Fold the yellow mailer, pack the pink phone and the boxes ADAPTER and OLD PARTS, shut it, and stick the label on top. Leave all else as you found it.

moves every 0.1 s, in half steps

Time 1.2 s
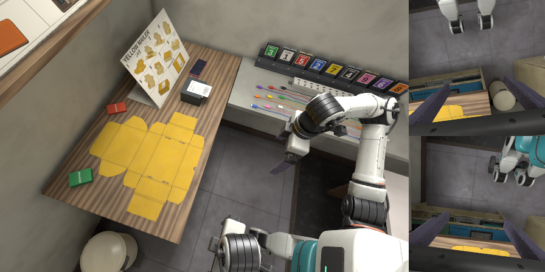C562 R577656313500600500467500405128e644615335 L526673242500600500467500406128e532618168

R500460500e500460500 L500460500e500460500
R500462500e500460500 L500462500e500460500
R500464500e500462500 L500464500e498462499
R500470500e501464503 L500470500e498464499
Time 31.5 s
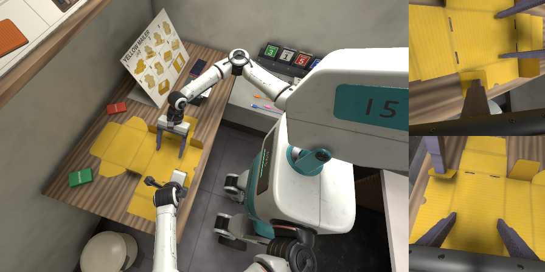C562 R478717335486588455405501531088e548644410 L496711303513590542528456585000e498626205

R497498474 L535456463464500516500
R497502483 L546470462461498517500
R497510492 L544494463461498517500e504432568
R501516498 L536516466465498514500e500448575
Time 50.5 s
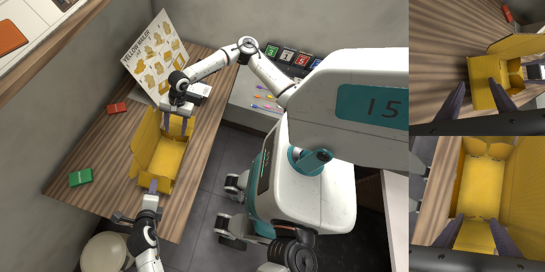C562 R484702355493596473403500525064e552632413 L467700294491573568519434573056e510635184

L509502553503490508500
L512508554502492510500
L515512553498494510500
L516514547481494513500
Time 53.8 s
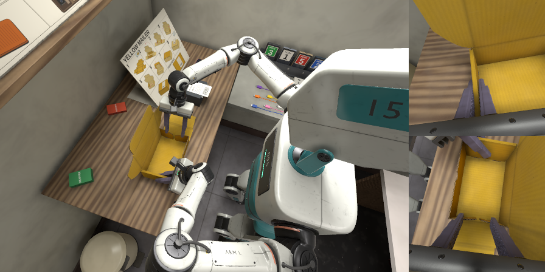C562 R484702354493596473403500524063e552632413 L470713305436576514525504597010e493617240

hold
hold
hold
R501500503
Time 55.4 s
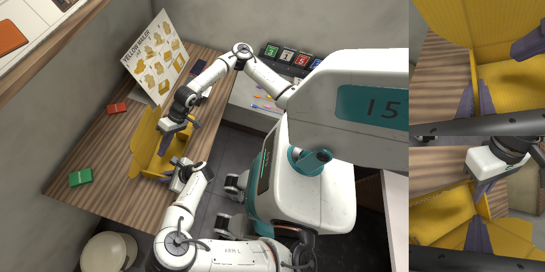C562 R472692324465580451446441441000e547638409 L470713306436576513525504597010e493617240

R463518443511440529500
R463522443507464519500
R464524448503488508500
R478526468
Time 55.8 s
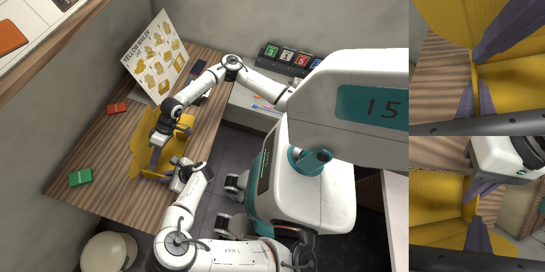C562 R464696309470578445481439423000e538643398 L470713306436576513525504597010e493617240

R491528491e493508490
R498532504e500506500
R498536504 L500516500494498499505
R500546504
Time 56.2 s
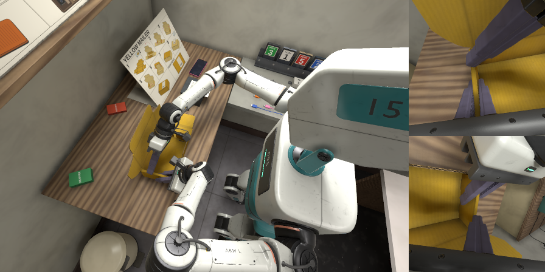C562 R463699307469577444481437424000e537644397 L470713306436576513525504597010e493617240

R499556506
R499556506
hold
hold
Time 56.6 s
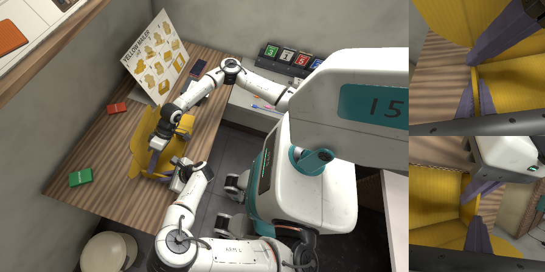C562 R462700307468575442482435426000e538646398 L470714306436575513525505597011e493618241

R502532505 L497514501500500496500
R502508505 L496514500505500494500
R505488509 L496506498504498495500
R512468517503504497500 L495498496503500497500
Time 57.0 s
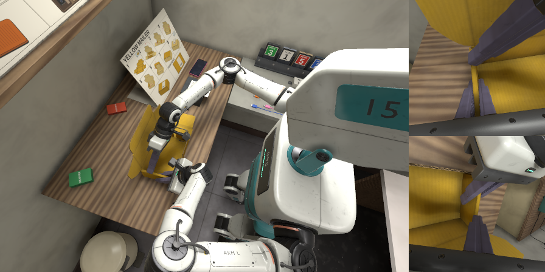C562 R463699308470578444480438424000e537644398 L470714306437576515525501597010e493618238

R532456541498522490500 L492496488
R553460566494544480500 L494496480
R558472584489566466500 L496498476
R554482593486584458500e563454554 L495500478
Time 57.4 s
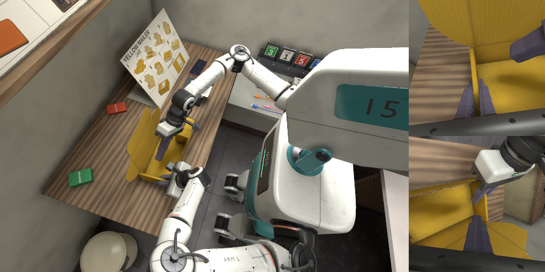C562 R472691321465580451450440438000e547636409 L469714302438577516525500597009e493618233

R548490597485592456500 L494506484499498502500e495518482
R541494601486594458500 L498512495497498501500e492528494
R538500604491594458500 L500512500497500501500
R534500604493594459500 L500510500
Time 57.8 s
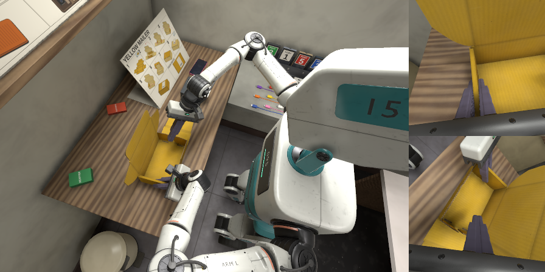C562 R482689343463587469409459496000e560628417 L468714300437576515525501597010e492621230

R532506603492594461500
R529510604493596462500
R525518604494598466500e519486507
R521524602494598471500e517490506
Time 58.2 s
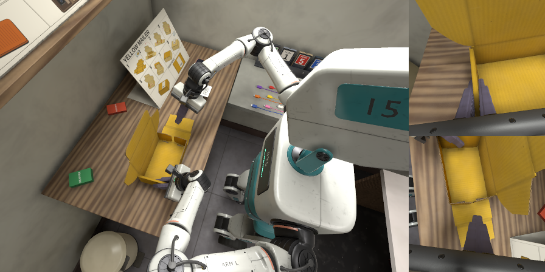C562 R488691366473595488423486562000e566625420 L468714300437576515525501597010e492621230

R518530603496598471500e511498505
R517536601497600472500e500500500
R514554588497600472500
R509572570497594474500
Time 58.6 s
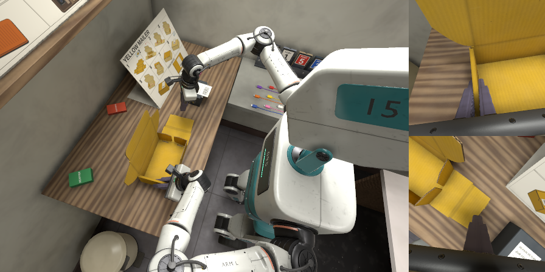C562 R492699387489599499486499599000e567626421 L468714300437576515525501597010e492621230

R507592543498572479500
R503598517500546487500
R499576502500522496500
R496544494
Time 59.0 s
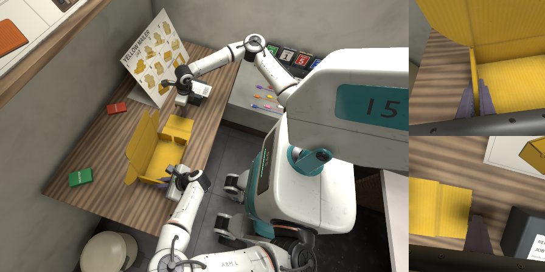C562 R493718393500600500524500597000e561633419 L468714300437576515525501597010e492621230

R494518489
R494502484500500500500
R495500487
R498500495
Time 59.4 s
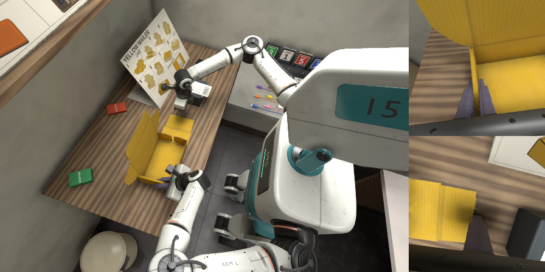C562 R492720390500600500525500597000e559634418 L468714300437576515525501597009e492621230

hold
hold
R497496497
R495492496
R494486493
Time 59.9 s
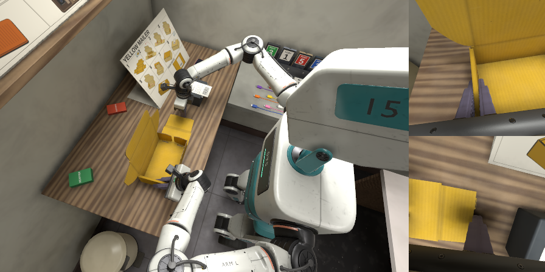C562 R492719390500600500525500597000e559634418 L468714300437576515525501597009e492621230

R495482491
R495478491
R494474489
R494468484
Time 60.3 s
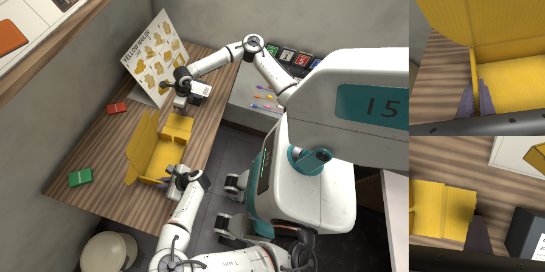C562 R492715390500600500525500597000e559632418 L468714300437576515525501597010e492621230

R494464480e496478494
R492460474
R490458469
R489460466
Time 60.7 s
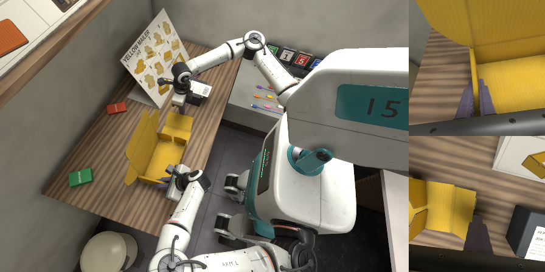C562 R491706385500600500525500597000e558627416 L468714300437576515525501597010e492621230

R488464464
R489470462
R487478461
R489486462
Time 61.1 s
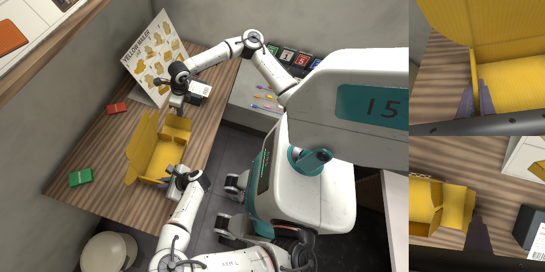C562 R489699378500600500525500597000e554624413 L468714300437576515525501597010e492621230

R491492472
R501498516
R515506562500500500540
R522522592500500500540
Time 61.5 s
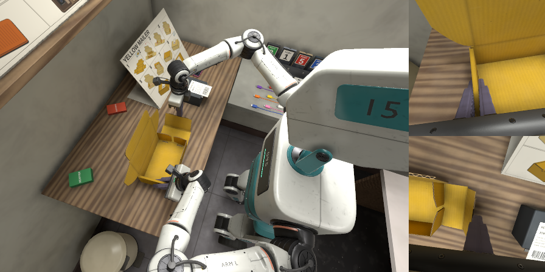C562 R489698380500600500525500597000e556625414 L468714300437576515525501597010e492621230

R524540595500500500540
R519558577500500500540e537520526
R513564552500500500540e521522516
R505540527500500500540
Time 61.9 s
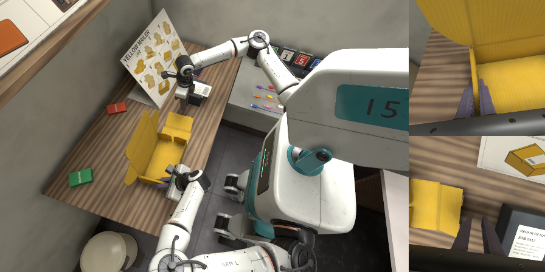C562 R494709397500600500525500597034e564630420 L468714300437576515525501597010e492621230

R502514510500500500523
hold
hold
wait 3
R498502499
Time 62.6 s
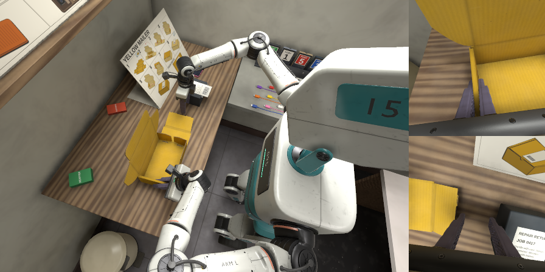C562 R494711398500600500525500597057e565631421 L468714300437576515525501597009e492621230

R499502497
hold
hold
hold
R497532497
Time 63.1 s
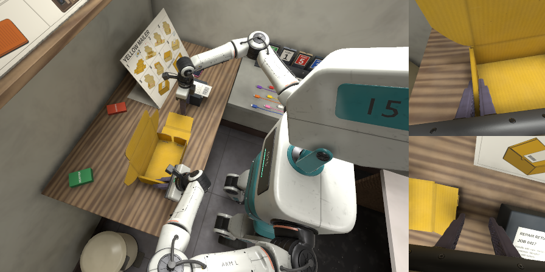C562 R494711398500600500525500597057e564631421 L468714300437576515525501597009e492621230

R493558490
R492536483
R492492479
R490466473
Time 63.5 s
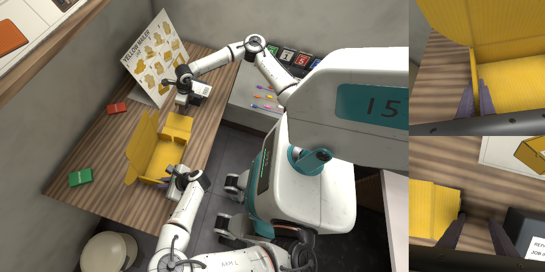C562 R493717395500600500525500597056e562633419 L468714300437576515525501597010e492621230

R489460466497500501500
R489470457477500507500
R487482452457500513500
R489492453449500516500
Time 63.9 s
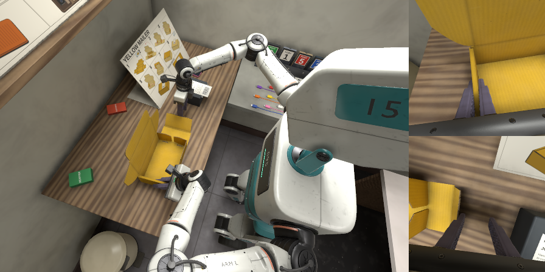C562 R491710386495598483524517595056e564633421 L468714300437576515525501597010e492621230

R488494455448502518500
R489492457450504523500
R487488461452506526500
R488484459462510524500
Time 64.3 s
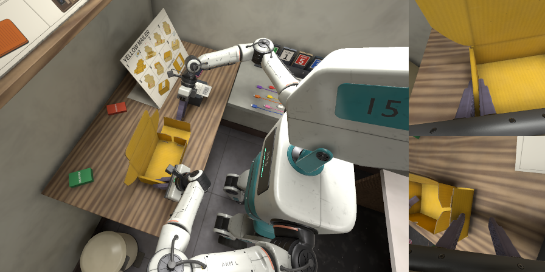C562 R488708377479583449520555581056e575642426 L468714300437576515525501597010e492621230

R487478457475512521500
R488476455490512517500e523494508
R486476454499510513500
R483478455501508512500
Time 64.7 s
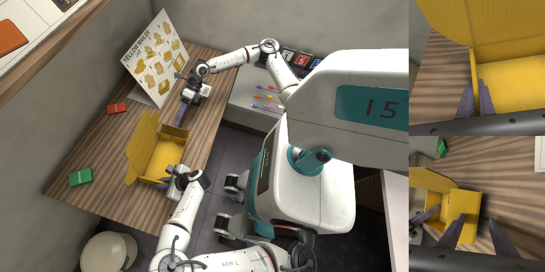C562 R486703367463573443519566573056e581642428 L468714300437576515524501597010e492621230

R481482456502508510500
R480490453503508508500
R481500450503508508500
R484506449501508507500
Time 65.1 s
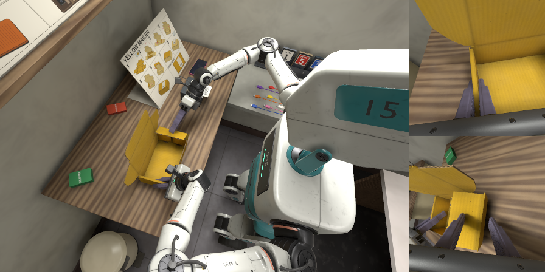C562 R482700357454571447518566573057e578640427 L468714300437576515524501597010e492621230

R488512450504506506500
R490514456524504500500
R493514464544506496500
R494512480554506497500
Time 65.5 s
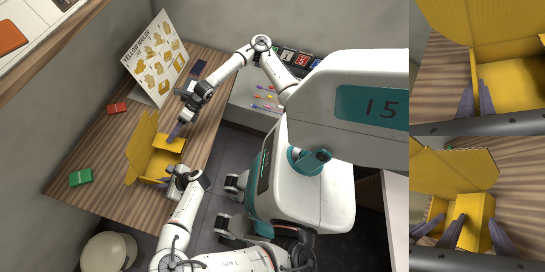C562 R480702348451576457520557580057e567634422 L468714300437576515524502597010e492621230

R495512496559506496500
R497514503559504496500
R497514505554504497500e420456425
R498508504534502498500
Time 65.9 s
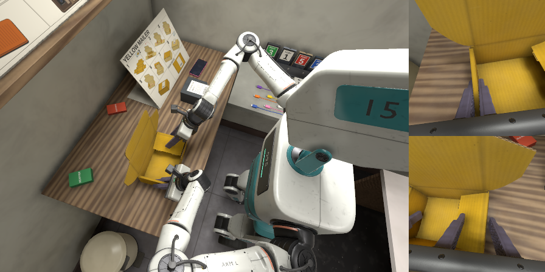C562 R479705346452588499524514596057e549624408 L468714300437576515524501597010e492621231

hold
hold
hold
R501520507512502508489
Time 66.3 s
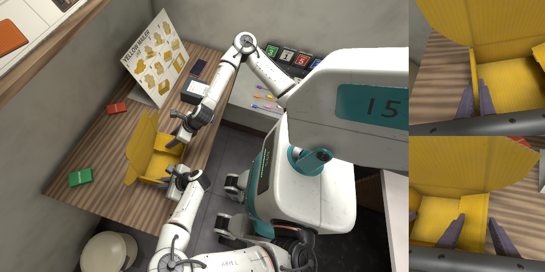C562 R479705346452588504524509597057e547623406 L468714300437576515524501597010e492621231

R503536512526502516479
R504538520528500520500
R503530526524498520500
R502516519514500513500
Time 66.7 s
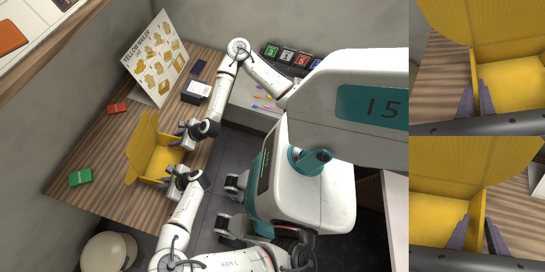C562 R480712350440578519524495597037e542626401 L468714300437576515524501597010e492621231

R503508508
hold
R501506507501500498463
hold
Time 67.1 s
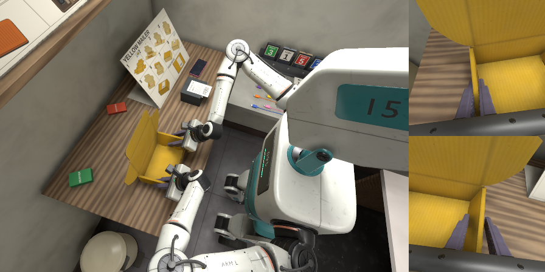C562 R480712350438576520524494597037e542627401 L468714300437576515525501597010e492621231

hold
hold
hold
hold
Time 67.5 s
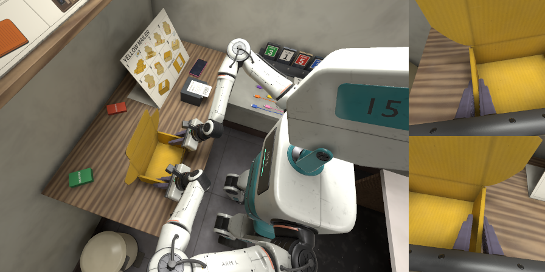C562 R480712350437576517523497597019e543627403 L468715300437576515525501597010e492621231

hold
hold
R497508501
R497514501
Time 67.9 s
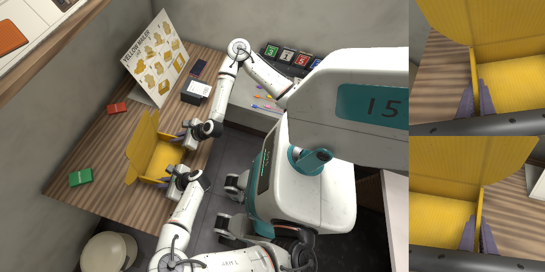C562 R480712351437576518524496597010e543627403 L468715300437576515525501597010e492621231

R497522501
R498524499e481504478
Re484500482
R500522500
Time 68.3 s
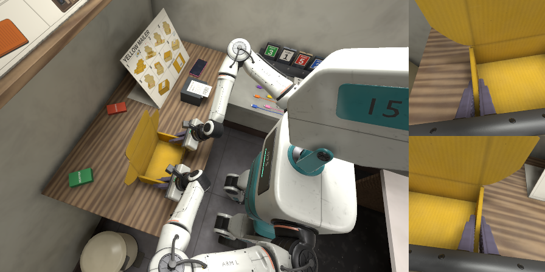C562 R480712351437575518524496597010e543627402 L468715300437576515525501597010e492621231

hold
L500506500498500499521
L500500500
L502492501
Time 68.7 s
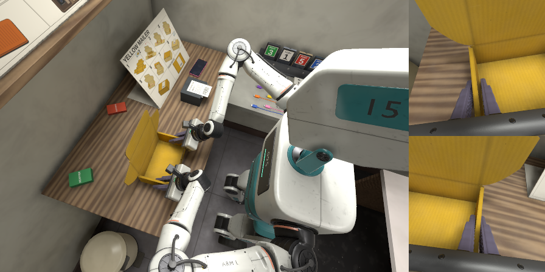C562 R480712351437575518524496597010e543627402 L468714300437576515525502597029e492621231

hold
L497494501501500498500
L496476500500500491500
L497454501500498485500
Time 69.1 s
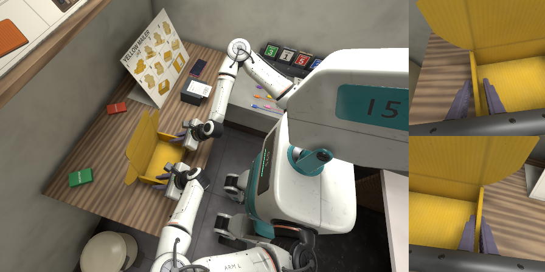C562 R480712351437575518524496597010e543627402 L468710300440579515525501597031e493618229

L500444500501498489500e518456475
L502442501497506497500e520456481
L505440504483538503500e525454470
L507442510470572508500e530454459
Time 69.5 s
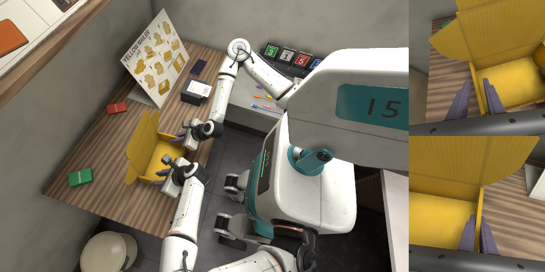C562 R480712351437575518524496597010e543627402 L470696301444581519543508590031e498609223

L510452522465588510500e530458470
L514464537463590509470e522466490
L514480551463590509500e512476512
L512492559465592510500e503486528
